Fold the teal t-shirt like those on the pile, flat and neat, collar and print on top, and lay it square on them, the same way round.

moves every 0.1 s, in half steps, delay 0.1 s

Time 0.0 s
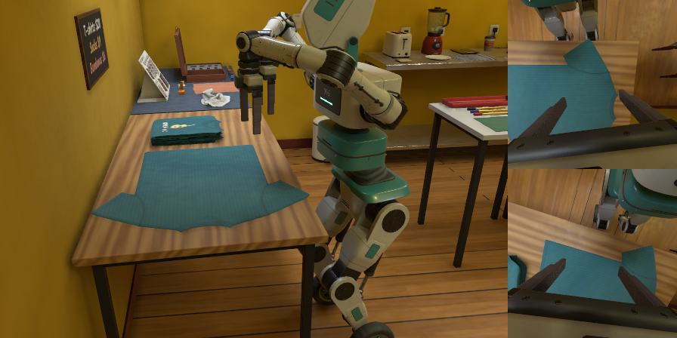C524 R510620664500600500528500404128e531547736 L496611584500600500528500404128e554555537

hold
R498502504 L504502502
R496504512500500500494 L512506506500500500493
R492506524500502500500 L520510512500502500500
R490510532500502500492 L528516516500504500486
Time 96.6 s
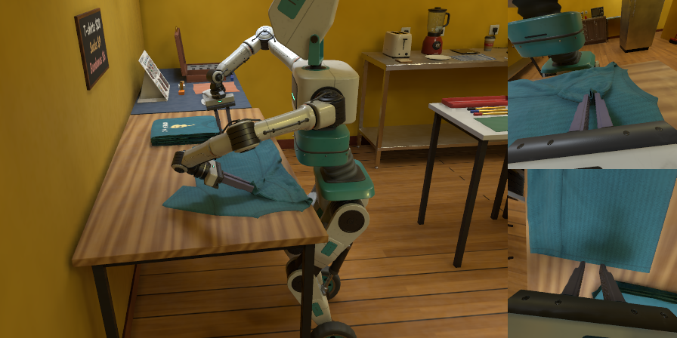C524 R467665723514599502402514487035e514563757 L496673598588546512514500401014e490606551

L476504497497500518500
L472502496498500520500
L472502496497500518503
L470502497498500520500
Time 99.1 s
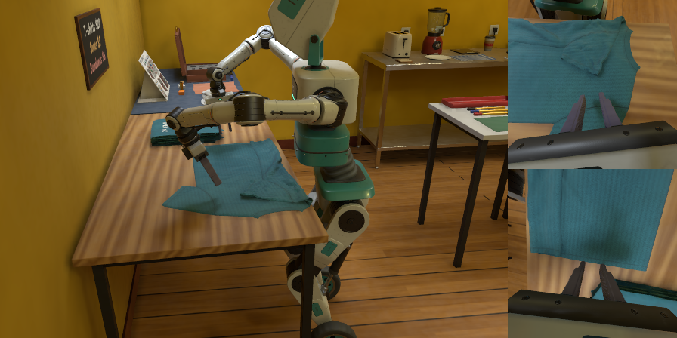C524 R466663723512599502402513487035e515562757 L465664592542591509534493406033e496584543

R496482499499500503500 L467496494488470510500
R495482497499500504500 L467496494487470512500e503484501
R495482497 L466498492487470512500e500480506
R496482499501500502500 L467498494488470510500
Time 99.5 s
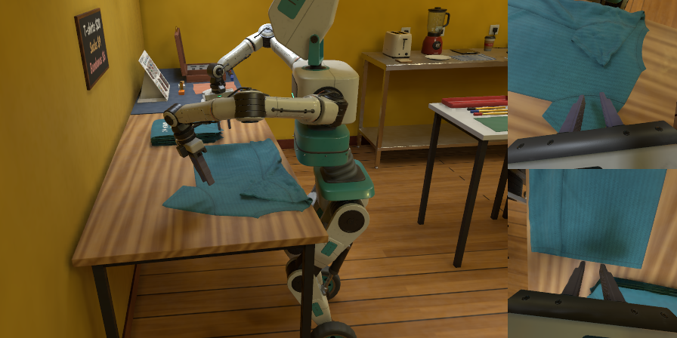C524 R465659723510599501401510487035e517561757 L458663591533594509553489416036e496582544

R493482498501500502500 L467498494488470510500
R493480498499500503500 L467500494487472510500
R496480499499500504500e509500508 L467500494487472510500
R496482499 L467500494489470512503
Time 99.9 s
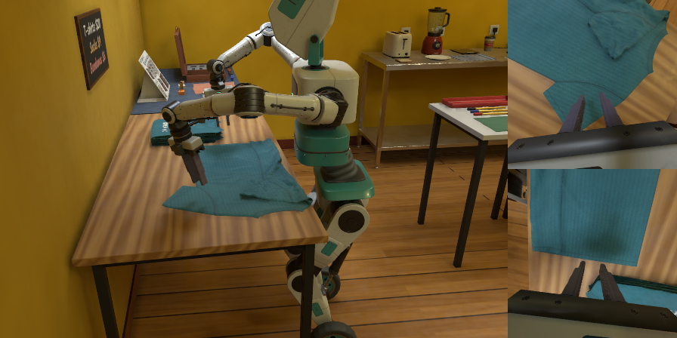C524 R464655723508600501401508487035e518560757 L450663589523597505573486433036e496579546

R495482497499500503500 L467500494489470512500
R493480498499500503500 L467502494490470509500
R494482500499500504500 L467502494494470508500
R496482499 L467506494498470507503
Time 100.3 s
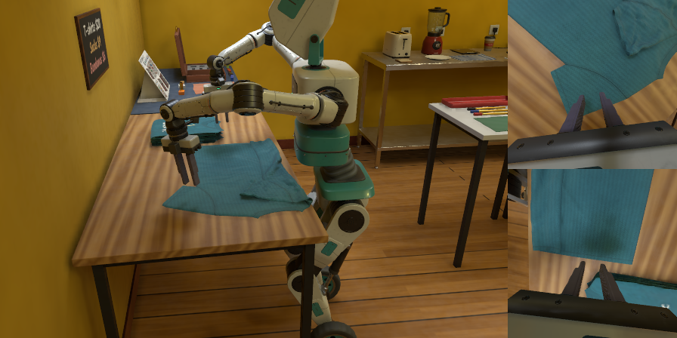C524 R463651722506600501401506486035e520559758 L444663588516599503586488450036e495577548

R495482497501500502500 L467510494498470507500
R493482498501500502500 L467514496496470508500
R495482497499500503500 L467516496496470508500
R496480499499500504500 L467518494496470508500
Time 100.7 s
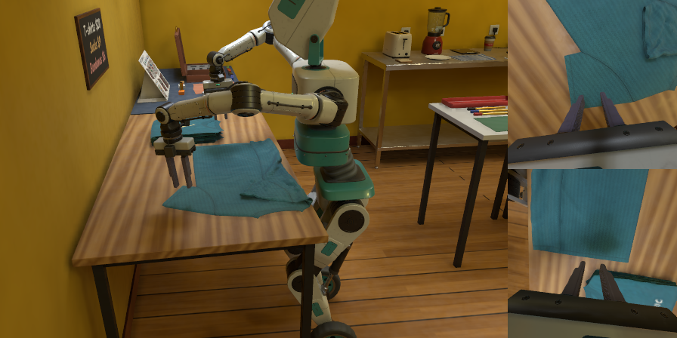C524 R461647722504600501401504486035e521558758 L435665587509600503596492474039e493578550

R496482499 L467520494496470508500
R496484499501500502500 L467522494496470508500
R496486499499500503500 L467524494496470508500e491520511
R496488499 L472520496498474507500e492518509
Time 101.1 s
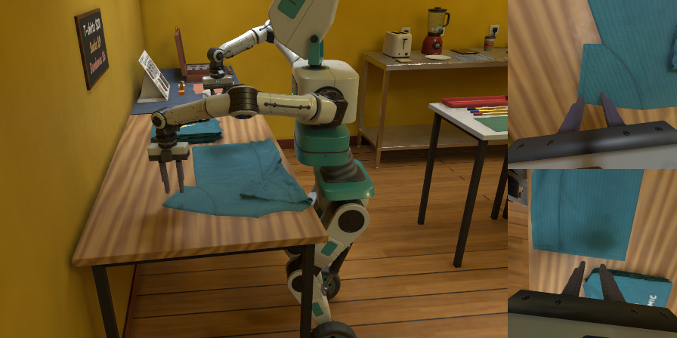C524 R460643722501600500401501486035e522556758 L428670585504600502600496497039e491581553

R497490499501500502500 L478516496497480505500e494516508
R497492499 L482512497497486505500e494508508
R497494499 L489510499499490503500
L494504500501494502500
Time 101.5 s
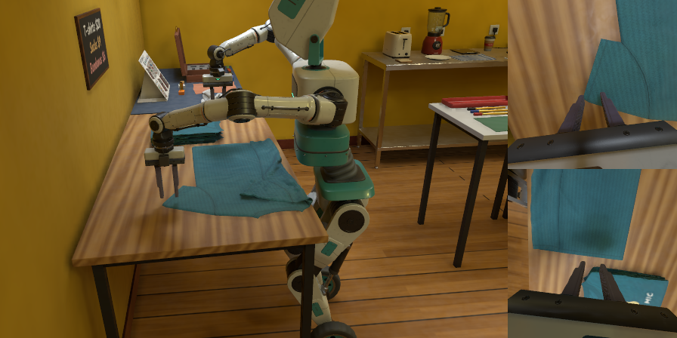C524 R460641721500600500401500486035e523556758 L424673585500600500599500512039e490585555

hold
hold
hold
R501500502
R500498506498502501500
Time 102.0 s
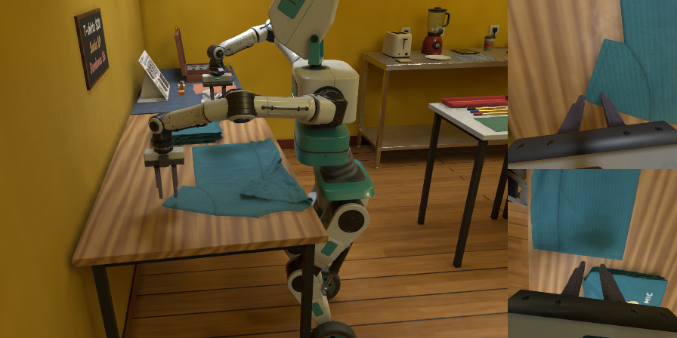C524 R460640721500600500401500486035e523555758 L423674585500600500599500514039e489585555

R502494514498504501500
R503490522499506503500
R504488532499510503500
R506486540496512501500
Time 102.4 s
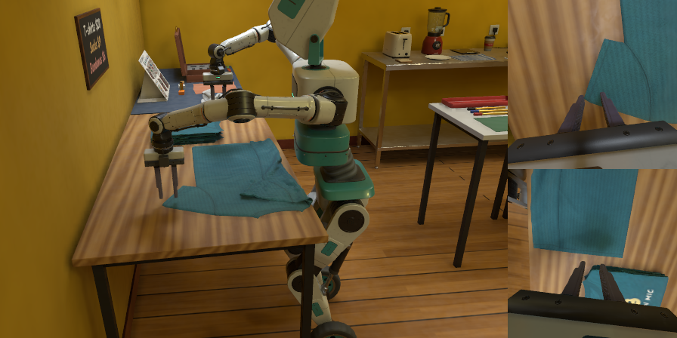C524 R460639724499600499401499489035e525556760 L423674585500600500599500513039e489585555

R509484548494514502500e536504520
R512484553494516502500e541504523
R515484556492518502500e544512528
R520488557490520503500e547520531
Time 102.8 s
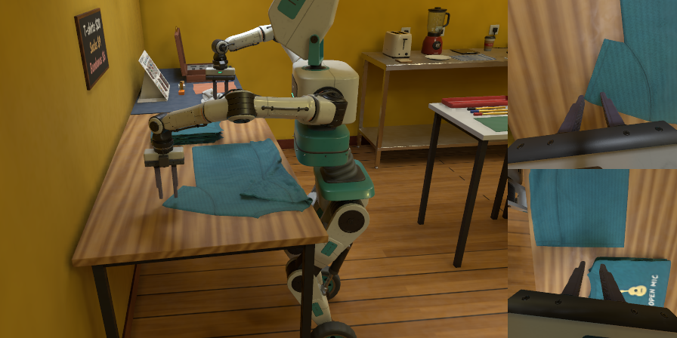C524 R462636734497600495400497500035e533557765 L423674585500600501599500513039e489585555

R524492557488522502500e552526532
R527496554484520501500e552532532
R529502547481520500500e550542533
R530508541479520500500e547550531
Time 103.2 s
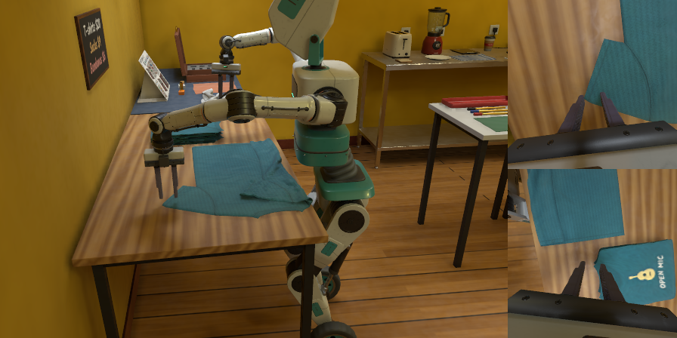C524 R467634747494599486401496516035e544563773 L423674585500600501599500513039e489585555

R529516533479518500500e544556528
R524522524477516499500e537560524
R519530515477516499500e527564521
R511534503475514500500
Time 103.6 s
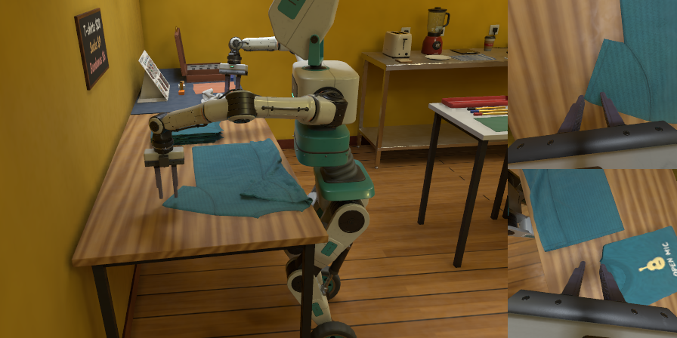C524 R473637754490595470405500530035e554576779 L423674585500600501599500513039e489585555

R507538487474510498500e512574513
R500540475474506496500e497578509
R493540458474500496500e485582505
R485536444474496496500e472578498
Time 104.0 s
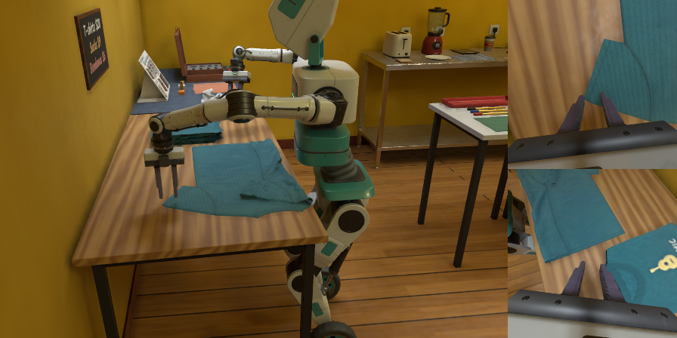C524 R474645752488587452407508537035e557593782 L423674585500600501599500513039e489585555

R479532431476492497500e460574492
R474524418478486496500e450564486
R473518408480482496500e437558480
R469506401484480497500e429548474
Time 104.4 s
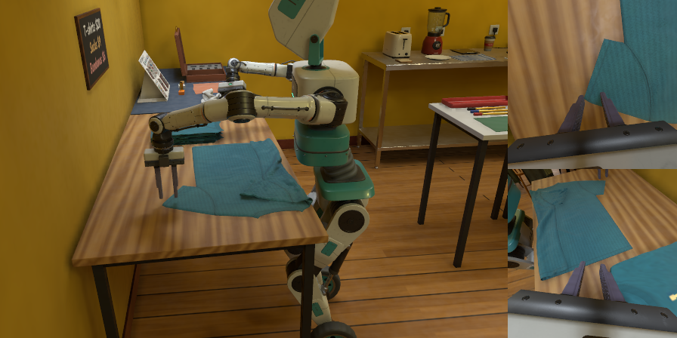C524 R470652737495577436406517528035e548609780 L423674585500600500599500513039e489585555

R470500398489478497500e426534471
R473494400494474500500e420520466
R473492408499474503500e422508464
R473494427508476504500e426494464
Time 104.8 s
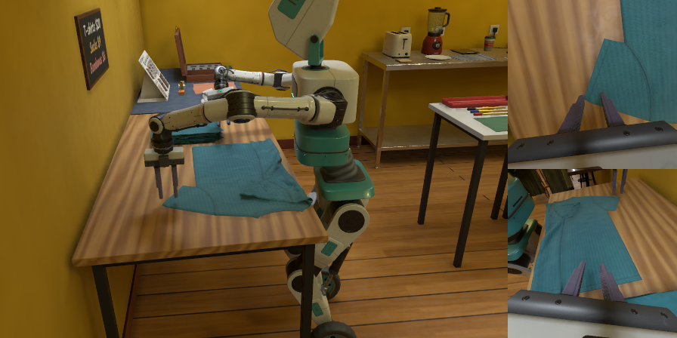C524 R464653715508571430403521510035e531617774 L423674585500600500599500513039e489585555

R470502451516478505500e433480466
R463506476523482507500e440470468
R459508496528486510500e447464471
R456506507531488513500e456460474
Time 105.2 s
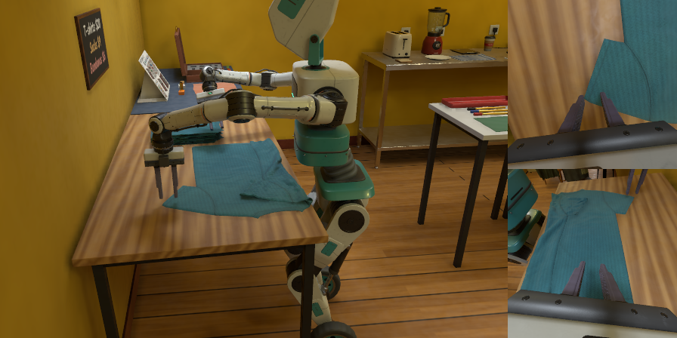C524 R457653703517578440402518495035e516614766 L423674585500600500599500513039e489585555

R456500514533490513500e460460473
R458494519533492513500e465454475
R459490523531492513500e472456477
R460484527531494513500e474454479
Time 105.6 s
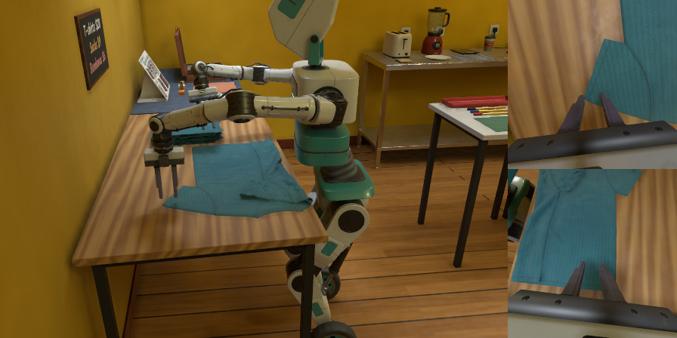C524 R447653706514592462401511490035e506604760 L423674585500600500599500513039e489585555

R465482528529496512500e479456479
R467478527526496511500e483462480
R470476526522496510500e489464485
R474478525519498509500e489466485
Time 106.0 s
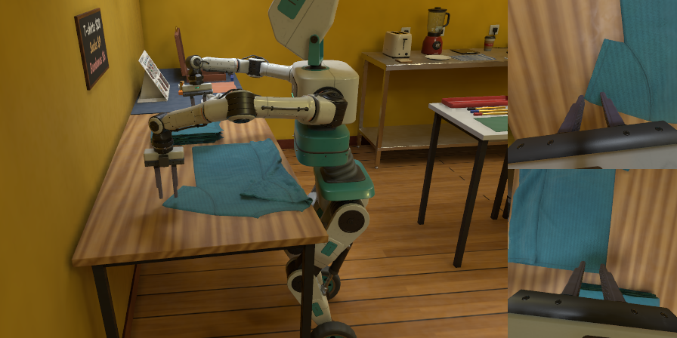C524 R439649712507598484401505487035e502595755 L423674585499600500599500513039e489585555

R478478524517500507500
R484482517514500506500
R488486514512500505500
R492492509
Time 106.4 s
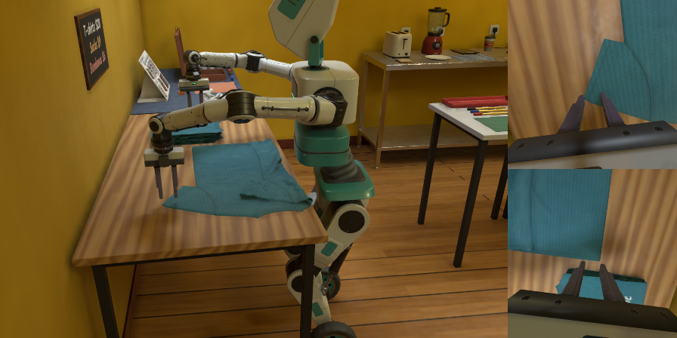C524 R435644717501600497401501487035e500589752 L423674585500600500599500513039e489585555

R497496503503498501500
R498498501
hold
hold
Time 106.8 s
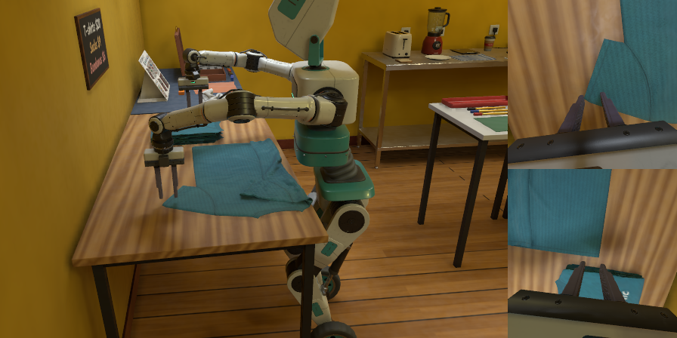C524 R433643718500600500401500486035e499588752 L423674585500600500599500513039e489585555

hold
R500508500
R500520500
R498534501 L501502497
R498544501500502500500 L503502497
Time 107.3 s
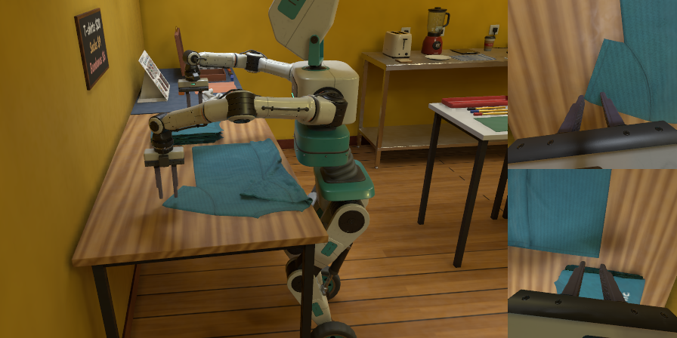C524 R433646718500600500401500486035e499589752 L423674585500600500599500513039e489585555

R498552501 L503504497
R498556501 L501506497
R498556501 L501508497
R498554501e501516502 L501508497497500499500
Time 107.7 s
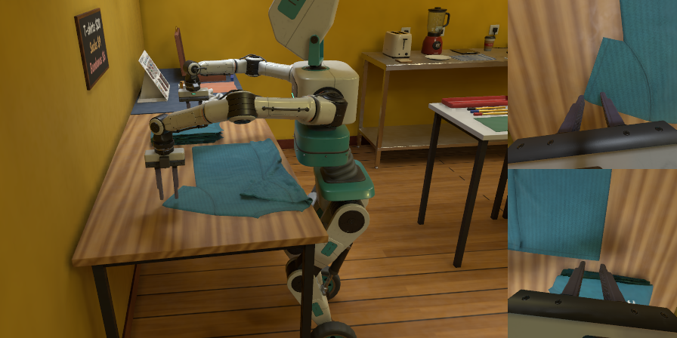C524 R433657718500600500401500487035e500594752 L424675584500600500599500513039e490585554

R498552501e500514500 L502508499
R498552501 L502510499
R500550500 L502512499
R499546498 L500510500
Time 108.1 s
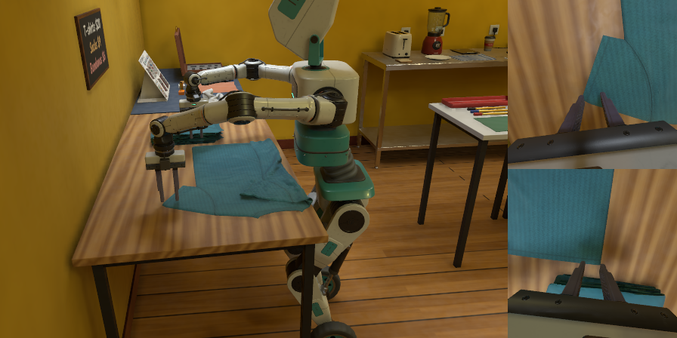C524 R433669718500600500401500487035e499598752 L424677584500600499599500513039e489586555

R499540498 L500510500
R500534500 L500510500
R500526500 L500508500
R500522500 L500508500
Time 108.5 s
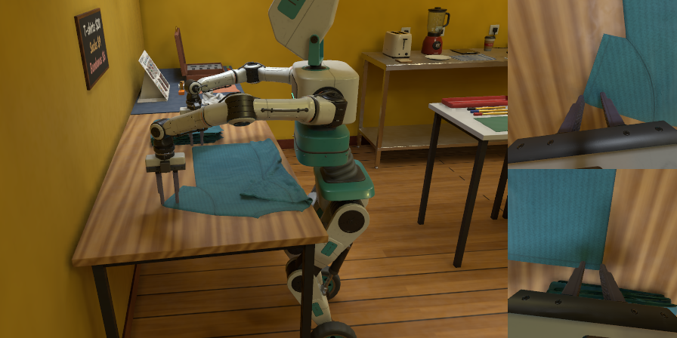C524 R433677718500600500401500487035e499602752 L424679584500600499599500513039e489587555

R500514500 L500506500
R500510500 L500504500
hold
hold
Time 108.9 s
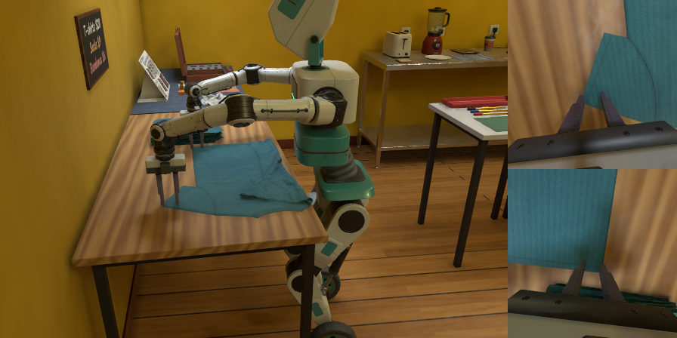C524 R433680718500600500401500487035e499603752 L424680584500600499599500513039e489588555

hold
R500502500 L500502500
L500504500
R500504500 L500506500
R500504500 L500508500
R500506500 L500508500
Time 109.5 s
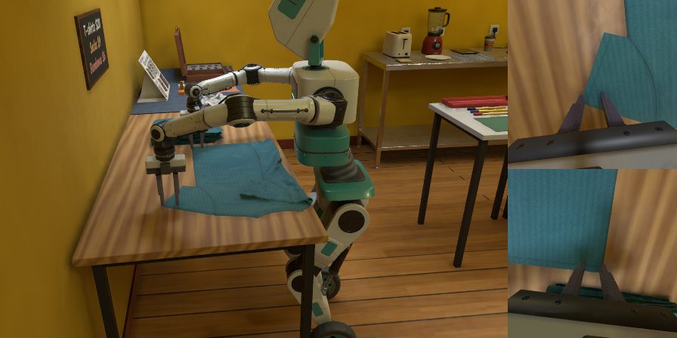C524 R433680718500600500401500487035e499604752 L424680584500600499599500513039e489588555

hold
R500506500500500500494 L502508499500500500494
R503506501 L504508501
R504506501500500500490 L504508501500500500490
R504506501 L506508500
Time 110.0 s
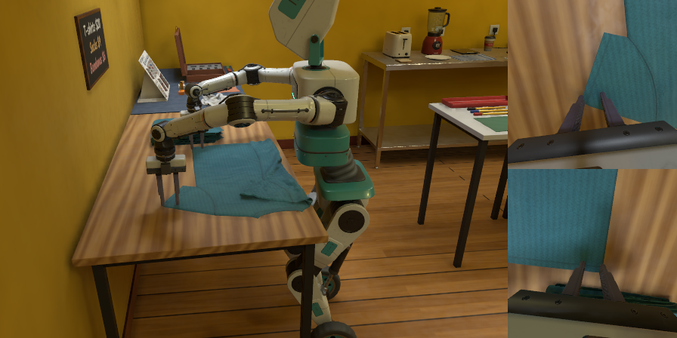C524 R433680718500600500401500487035e499604752 L424680584499600500599501513039e489588555

R504506501500500500496 L506508500499500498493
R506506500 L506508500
R504508501499500498495 L506508500500500500495
R505506503 L508508500
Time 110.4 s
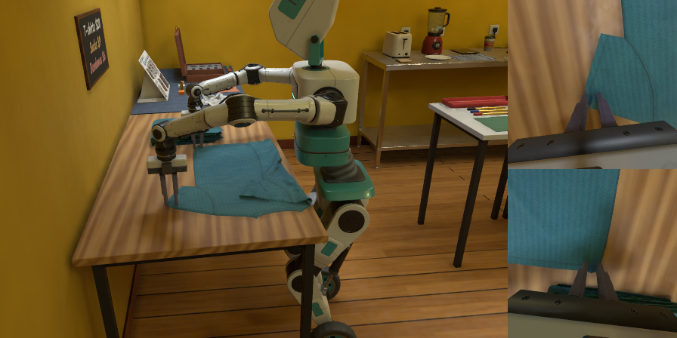C524 R434680718499600500401499487021e500604753 L425680584500600500599500514023e489588554

R505506503500500500496 L506508500499500498495
R507508502 L506508500
R505508503500500500497 L506508500499500498496
R507506502 L508508500
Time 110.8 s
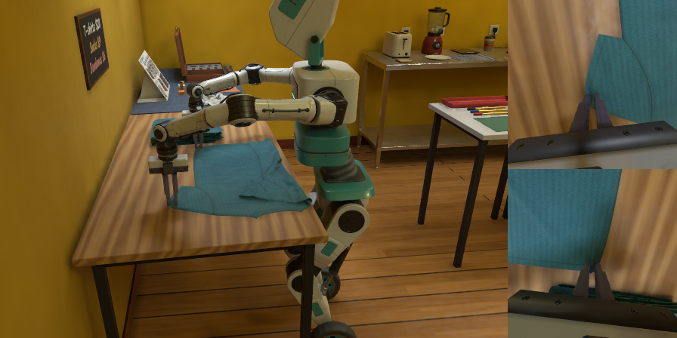C524 R434680718499600500401499487012e500604753 L426680584500600500599500514014e490587554

R505508503499500498497 L508508498500500500497
R507508502 L508508498
L506508500
R507508502502500499500 L506508500
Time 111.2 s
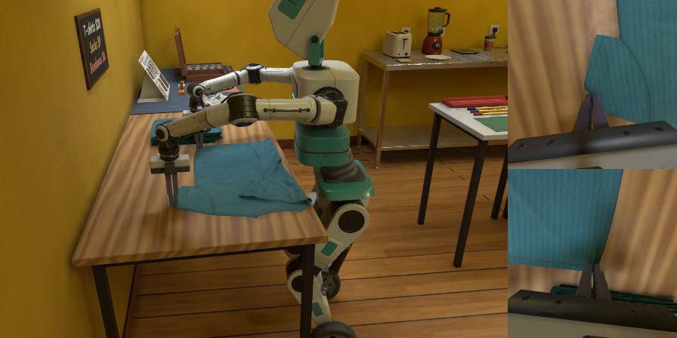C524 R435680718500600499401500487006e501604754 L427680584499600500599501514006e490587552

L506510500
R505506503499500498490
R503508501499500498500 L504508499
hold
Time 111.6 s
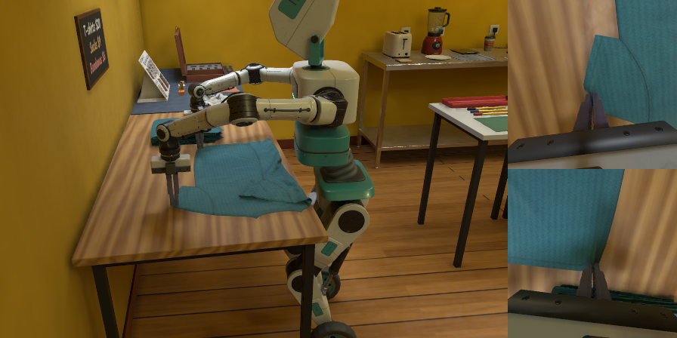C524 R436680718499600500401499487005e501604755 L428680584499600500599501514005e491586552

hold
R503506501 L504510499
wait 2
R503504501 L504504501
R503502501 L506498500
